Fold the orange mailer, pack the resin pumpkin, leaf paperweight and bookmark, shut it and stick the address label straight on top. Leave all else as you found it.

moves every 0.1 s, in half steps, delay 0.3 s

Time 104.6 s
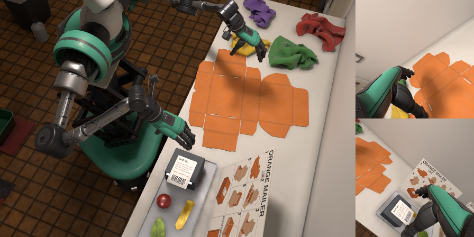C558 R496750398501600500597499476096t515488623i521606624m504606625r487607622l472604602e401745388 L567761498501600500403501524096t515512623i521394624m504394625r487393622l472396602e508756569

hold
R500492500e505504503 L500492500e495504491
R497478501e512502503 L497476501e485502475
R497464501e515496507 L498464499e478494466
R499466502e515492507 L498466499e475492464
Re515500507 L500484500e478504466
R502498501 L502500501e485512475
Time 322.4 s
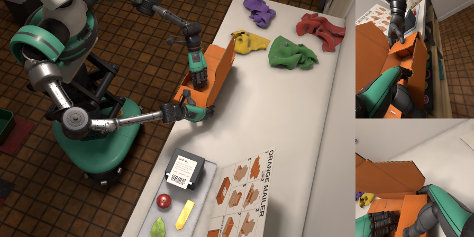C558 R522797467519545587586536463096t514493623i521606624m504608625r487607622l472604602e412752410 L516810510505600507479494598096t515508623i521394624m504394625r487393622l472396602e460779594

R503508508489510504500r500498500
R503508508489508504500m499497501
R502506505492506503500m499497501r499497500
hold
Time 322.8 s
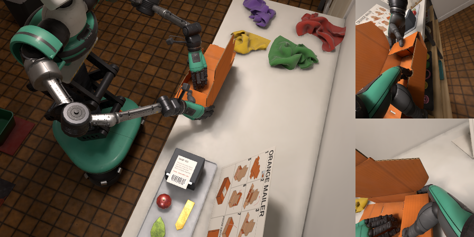C558 R522797469526550583581535453096t515492623i521606624m504607625r488608621l472604602e414745409 L516810510505600507480494598096t515508623i521394624m504394625r487393622l472396602e460779594

hold
Rt500501500r499496501 Lm501503503
hold
Rr498496502
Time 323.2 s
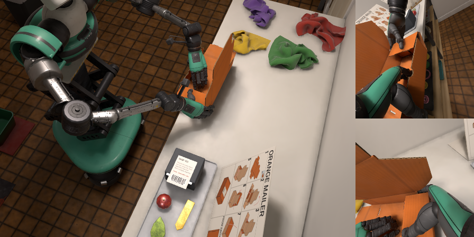C558 R523798470529554579579533448096t515492623i521606624m504607626r488608621l472604602e415744410 L516810510505600507480494598096t515508623i521394624m504394625r487393622l472396602e460779594

hold
Rr498495502
Ri500498500
Ri500497501m500497500
Rt501501501i500496501r499494502
Ri500496502
Ri500494502r499494502
Rm499498500r499494502
Rt499501500i500494501 Lm500502502
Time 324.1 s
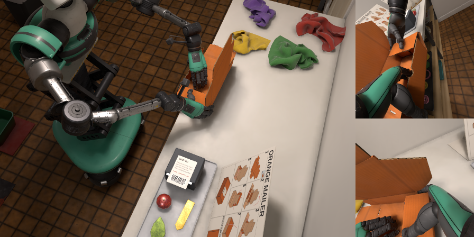C558 R523798470529554579579533448096t516492623i521604624m504606625r488608621l472604602e415744410 L516810510505600507480494598096t515508623i521394624m504394625r487393622l472396602e460779594

hold
Rr499493501
Rm499500500
Ri500497501m500501500
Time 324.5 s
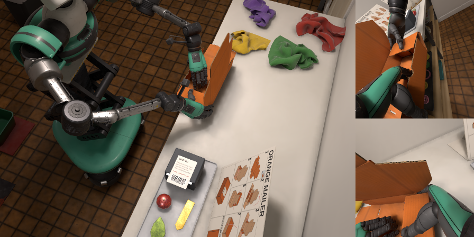C558 R523798469529554579579533448095t517492623i521600626m504605625r488608622l472604602e415744409 L516810510505600507480494598096t515508623i521394624m504394625r487393622l472396602e460779594

Rr498494502
Ri500496501
hold
Rt499501500m500501500 Lm501501502
Ri500496501r498493502
hold
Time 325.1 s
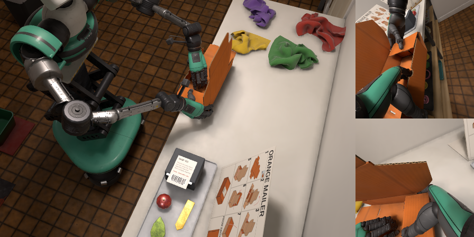C558 R523798470529554579579533448095t516492623i521598626m504605625r488607621l472604602e415744410 L516810510505600507480494598096t515508623i521394624m504394625r487393622l472396602e460779594

hold
Rt498501500
hold
Ri501497500
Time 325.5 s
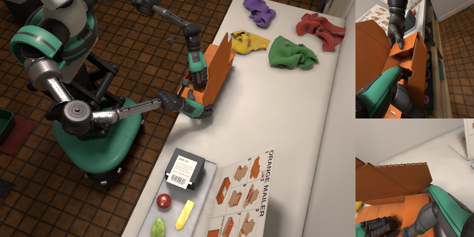C558 R523798470529554579579533448094t516492623i521597626m504606625r488607621l472604602e415744410 L516810510505600507480494598096t515508623i521394624m504394625r487393622l472396602e460779594

hold
Ri501497501
Ri500498501
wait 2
Rr499492502
Lm501501502
Ri499491502m500509499r499507498l499503498
Rm500510498r498516493l497507495
Rr496516493
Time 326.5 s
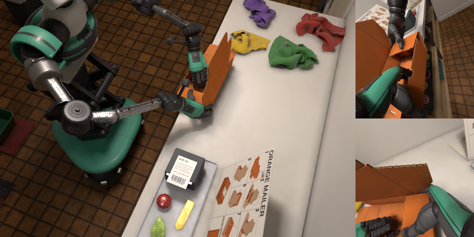C558 R523798470529554579579533448094t516492623i521597626m504606625r487607622l472604602e415744410 L516810510505600507480494598096t515508623i521394624m504394625r487393622l472396602e460779594

Rr497515492
Ri499493501r499511493l499501500
Rr500506496 Lm500500502
Rr501502499
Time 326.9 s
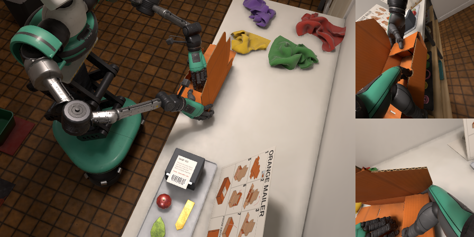C558 R523798469529554579578534448096t516492623i521596627m503616624r485623615l469611598e415744409 L516810510505600507480494598096t515508623i521394624m504394625r487393622l472396602e460779594

Lt499500500
hold
hold
hold
Lt499499500
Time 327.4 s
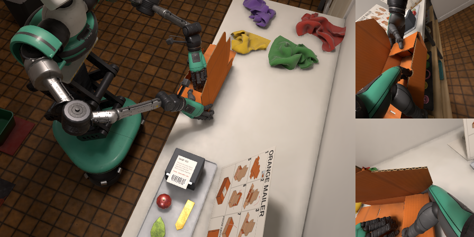C558 R523798469529554579578534448096t515492623i521595627m503616623r485631611l469611598e415744410 L516810510505600507480494598096t515508622i521394624m504394625r487393622l472396602e460779594

hold
hold
Lm501500502
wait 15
Rt501500500i500499500l500501499
Rt500499500i499494501
Rt499500500
Rt499500500 Lm501500503
hold
Ri498493501
hold
hold
Lm501499501
hold
hold
Ri500493501
Lm500499502
hold
hold
hold
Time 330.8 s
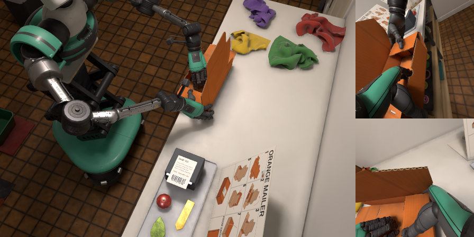C558 R523798469529555579578534448096t516492623i521595627m503616623r485631611l469610598e415744410 L516810510505600507480494598096t515508622i521394624m504393625r487393622l472396602e460779594

hold
hold
hold
Lm501500501
hold
hold
hold
hold
hold
hold
Lm501500503
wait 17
Lm500500501
R504504500503500504500
R505500498509500509500
R508496497515500511500e505494503
R509492495516500514500i499493501 Lm501500502
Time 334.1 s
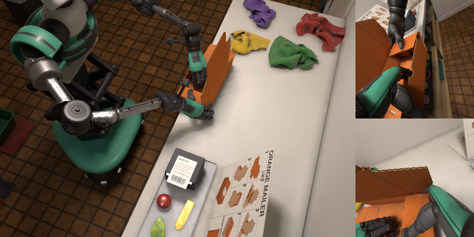C558 R523798469529555579578534448096t516492623i521595627m503616623r485631611l469611598e415744410 L516810510505600507480494598096t515508622i521394624m504394625r487393622l472396602e460779594

R508492493516496512500
R505494494i499493501 Lm501500503
R504500495505496503500i499493501
hold
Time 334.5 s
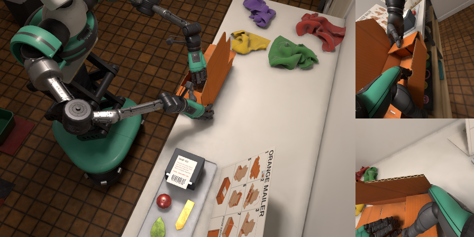C558 R523797469526550583575543451096t515492623i521593627m503616623r485631611l469611598e416743410 L516810510505600507480494598096t515508622i521394624m504393624r487393622l472396602e460779594

R503502499500500500500i500493501
R503502499i501493501
hold
L503502499500500500500m501500502
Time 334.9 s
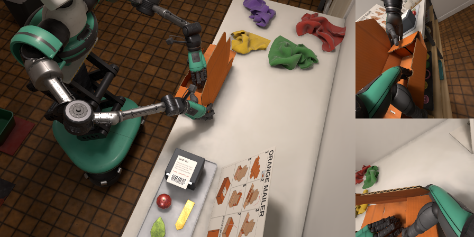C558 R524796468522546586575548455096t515492623i520592628m503616623r485631611l469611598e416745410 L516810510505600507480494598096t515508622i521394624m504393625r487393622l472396602e460779594

Ri500493501
Ri499493501 Lm501500501
Ri499494501 Lm500501499
Ri499497500
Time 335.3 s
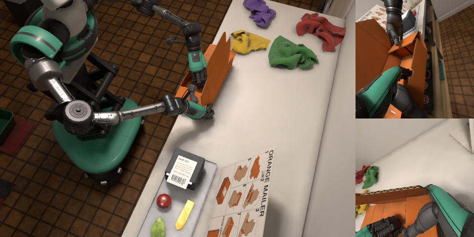C558 R524796468523546586575548454096t515492623i521591628m503616623r485631611l469611598e416745410 L516810510506600506480495598096t515508622i521394624m504394626r487393622l472396602e460779595

Ri499503499 Lm499500499
Ri500512498 Lm499501499
R500502500502496501500 L500506500504500502500t501500500
R496500494510486498500i501513497 L494520504509502504500
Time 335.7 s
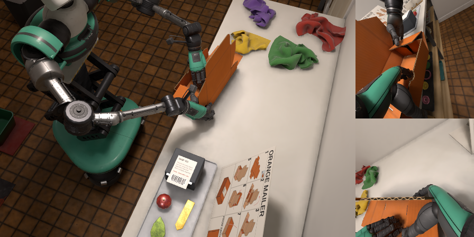C558 R524796468523546586575548454094t515492623i520586629m503616623r485631611l469611598e416745410 L516810510506600506480495598096t515508622i521394624m505393626r487393622l472396602e460779594

R495498487516476494500 L489534506512502508500
R494500484513474491500i501506498 L489536506512502508500
R499504488505478489500i501508497 Lm502504502
R501508494495488487500i501510497 Lt499500500m503505503
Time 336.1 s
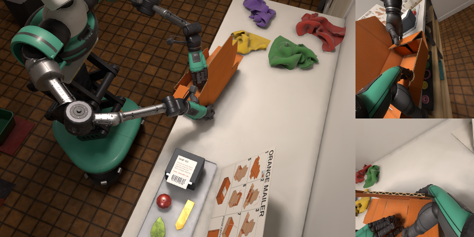C558 R524795468519544588577548459096t515492623i520596627m503616623r485631611l469611598e416747410 L516810510505600508480494598096t516508622i521394624m503392624r487393622l472396602e460779594

R501510498492494485500
R498512499492498485500i500503499 Li501501500m504506504
R497512501493500486500i499495501
R500508504493508492500i498490503 Li501502501m505507505
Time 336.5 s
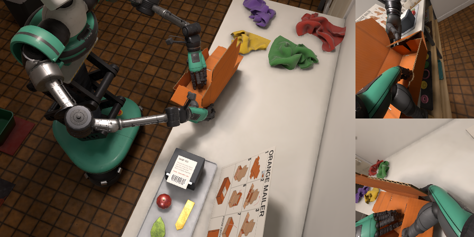C558 R522795466509540591586543472096t515492623i521602625m503616623r485631611l469611598e414754412 L515810510505600507480494598096t516508622i521393624m501390622r487393622l472396602e460779594

R502506510493514501500i498490503 Lm505508505
R504504511494518504500i499492502 Lm506508505
R504506511494520504500i500496501e508454493
R504506511491518505500i501500500 Li500499500m506509504
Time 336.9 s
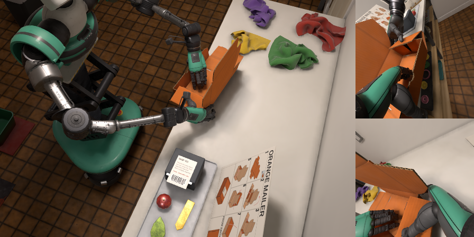C558 R521797466514544589589534469096t516492623i521600626m503616623r485631611l469611598e412754410 L515810510505600507480494598096t515508622i521394624m501391623r487393622l472396602e460779594

R504506511491514505500i502505499 Lm507509504
R503506512489512504500i502509497 Lm507509504
R504506511490512502500e513474506
R504504506493508501500i499504499e509480504 Lt500503501m507510503
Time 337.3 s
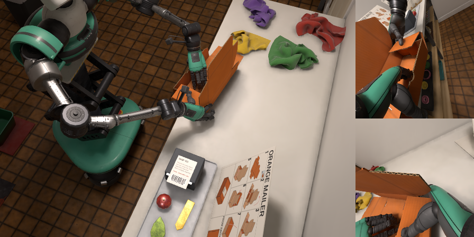C558 R522797468524548584584534457096t517492623i520595627m503616623r485631611l469611598e413746409 L516810510506600506480495598096t515508622i522395625m502392625r487393622l472396602e460779594

Lt500504501
hold
L491536505
Lm507510503
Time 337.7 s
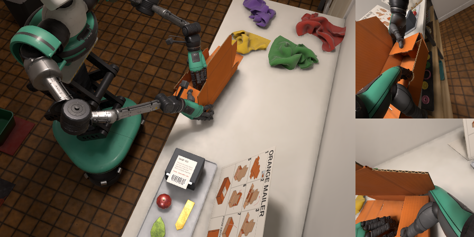C558 R522798469529553580579533449096t519491623i522600626m503616623r485631611l469611598e415741409 L516810510506600506479495598096t515509623i522396625m503393626r487393622l472396602e460779594

R504502502 Lm507511503
R501502494
R499502484
R498502477
R491500472499504502500 Lt499499500m507512502
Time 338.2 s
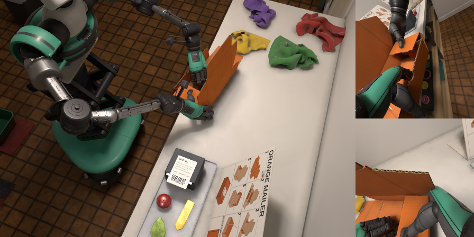C558 R522798469530553580579533449096t518492623i521602625m503616623r485631611l469611598e415741409 L516810510506600506479495598096t515513623i522396625m504392625r487393622l472396602e460779594

R483496470503510504500i500499500
R475492468504518506500
R473490472506518507500
R485494484503512504500i500498501 Lm506512503
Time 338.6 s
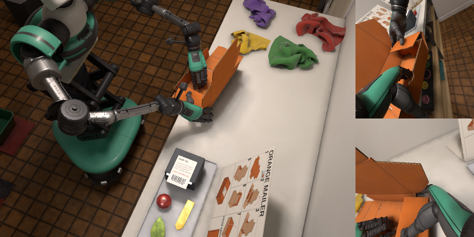C558 R521798465530553579579533448096t518491622i521602625m503616623r485631611l469611598e413740407 L516810510506600506479495598096t516512623i522396625m504392625r487393622l472396602e460779594

Ri500499500
Ri500502499r500501499 Lt499501500m507513504
Ri500504499
Ri500502500 L503502499500500500500
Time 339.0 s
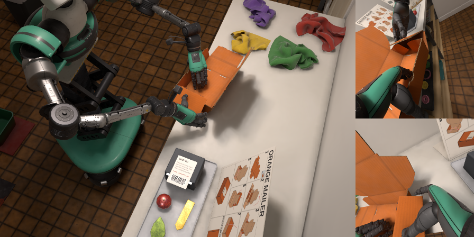C558 R516796460537552577571537441096t515492623i521601626m503616623r485631611l469611598e406740403 L516810510506600507479495598096t515511623i522396625m504393624r487393622l472396602e460779594

Ri500501500
Ri500501500 Lt500499500m504511502
Lt500498500i499498499m501506500
Lm501505500
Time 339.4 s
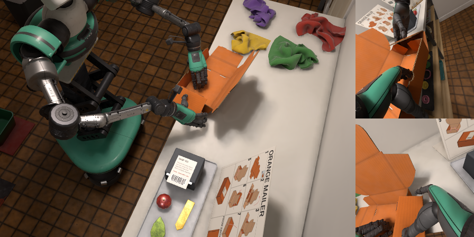C558 R516796460537553577571537441096t515492623i521604625m503616623r485631610l469611598e406740404 L516810510506600505478497598096t515513623i522396625m507395626r487393622l472396602e459779595

Lm500503500
R496500498500502500500 L498508504t500499500m499501500
R479494488503512504500 L494522508510502507500m499500500
R458486476504522506500 L489536510517504510500t500498500m499498500
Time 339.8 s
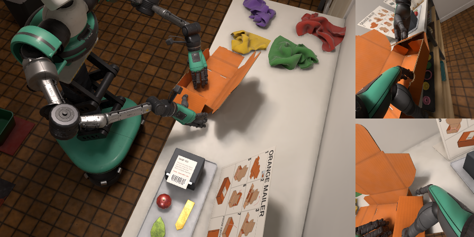C558 R516796460537553577571537441096t515492623i521603625m503616623r485632610l469611598e406740403 L516809509507600505478497598096t515511623i522397625m510402627r487393622l472396602e459779594

R442490482496522505500 L489540510517504510500m499496500
R436504499484516501500 Lt499498500m499497501
R436512514478510501500 Lm498498502
R441512519477510498500e476502491 Li501496499m498497503
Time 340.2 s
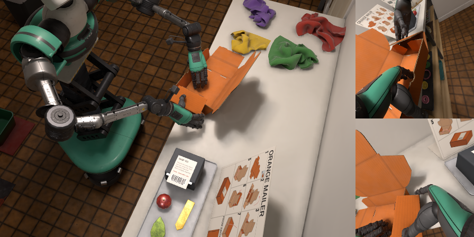C558 R512794457542552574566539436096t515492623i521603625m503616623r485632610l469611598e402740401 L516810510505600508479494598096t516510623i521397625m508399625r487393622l472396602e460779594

R458516529474510490500e499514502
R477522540470508484500e522524510 Li501496499m499496503
R490526550470506479500 Lm500497502
R494526550472506480500 Li500501500m500496502
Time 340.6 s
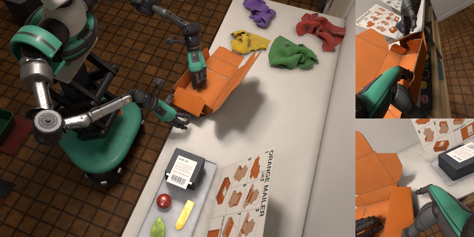C558 R499795458549561562559530425096t515492623i521604625m503616623r485632610l469611598e394741398 L515810510505600507480494598096t515508623i520396625m504397624r487393622l472396602e460779594

R499528544474506479500 Lt500499500
R510530536474506481500 Lm500495503
R520534527475508482500i501502499 Li500497499
R527534523479508484500i501503499e536554541 Lm500494503
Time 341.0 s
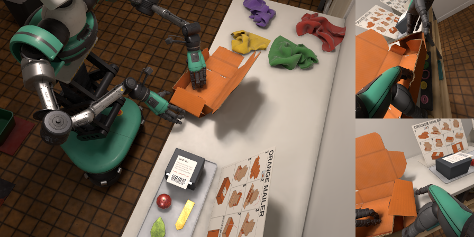C558 R494800467560566546557505418096t515492623i521604625m503616623r485632610l469611598e400748402 L515810510505600507480494598096t515509623i521395624m504397624r487393622l472396602e460779594

R520524514487506490500i501505498e518542528 Lm500492502
Ri501507497
R508504497498500499500i501507497 Lm500491501
Lm500490501
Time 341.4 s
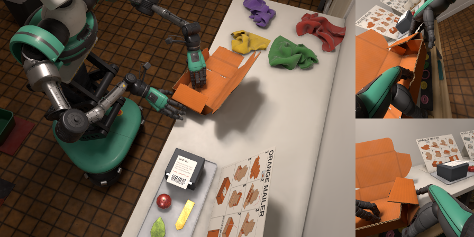C558 R497805472571564531552483416096t515492623i521603625m503616623r485632610l469611598e409757409 L515810510505600507480494598096t515508623i521396625m504397625r487393622l472396602e460779594

Ri500507497 Lt500500501
Ri500502499 Lm500489501
Ri499497501 Lm500489500
Ri500495502
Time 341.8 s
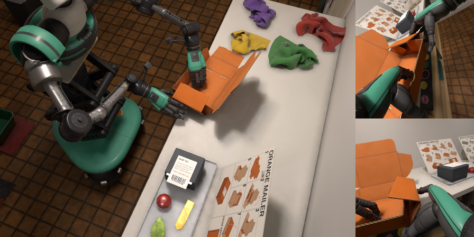C558 R498806473572563528550480416096t515492623i522608623m503616623r485632610l469611598e410760411 L515810511505600507480494598096t515508623i521395625m504396626r487393622l472396602e460779594

R506504496i500494502 Lm500489499
Lm499488499
Ri500497501
Ri501500500 Lm499488499
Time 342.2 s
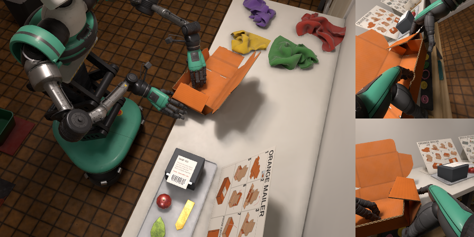C558 R498806473572563528550480416096t515492623i521604625m503616623r485632610l469611598e410760411 L515810511505600507480494598096t516508624i521395625m504396626r487393622l472396602e460779595

Ri501502499 Lt500499500m499487499
Ri501504499
Ri501507497 Lt500500499m499487499
Lm499486498
Ri500504498
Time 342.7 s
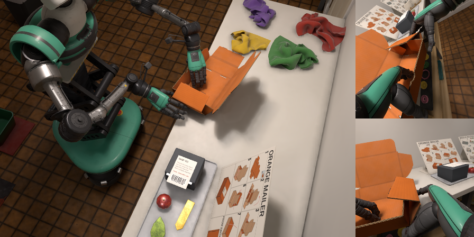C558 R498806473572563528550480416096t515492623i521601626m503616623r485632610l469611598e410760411 L515810511505600507480494598096t516507624i521395625m504395626r487393622l472396602e460779595

Ri500502499 Lt499501500
Ri499501499 Lm500486499
hold
Ri500506498 Lm500486499
Lt499499500m499485499
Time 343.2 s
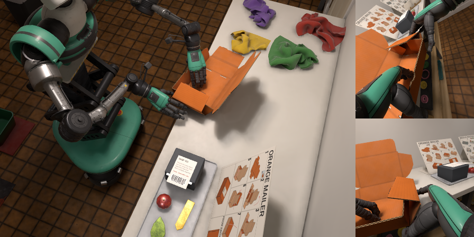C558 R498806473572563528550480416096t515492623i521603625m503616623r485632610l469611598e410760411 L515810511505600507480494598096t516509623i521395625m504395625r487393622l472396602e460779595

Ri501505498
Ri500499500
hold
R514506493i500498501 L501536498
R522508490i500498501 L504532497m499484498
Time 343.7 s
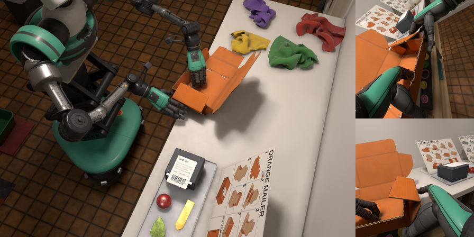C558 R498806473572563528550480416096t515492623i521607624m503616623r485632610l469611598e410760411 L515810511505600507480494598096t516508623i521395625m504395625r487393622l472396602e460779595

R527508489i500499500 L504530495
R526508488i501498500 L504526495
R520506490502496501500i501498501
R515504492500494500500i501493502 Lm500493499
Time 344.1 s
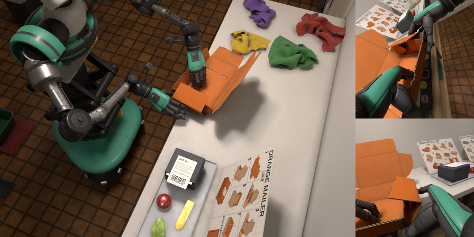C558 R500807472572563528550480416096t515492623i521605624m503616623r485632610l469611598e410760411 L515810511505600507480494598096t516508623i521395625m504394625r487393622l472396602e460779594

R514502493500492500500i501493502 Lm501496500
R514504493500492500500i501493502 Lm501498501
R512504492500490500500i501493502 Lm502501502
R512504492499490502500i501493502 L500524500511502505500t500502501m502503503
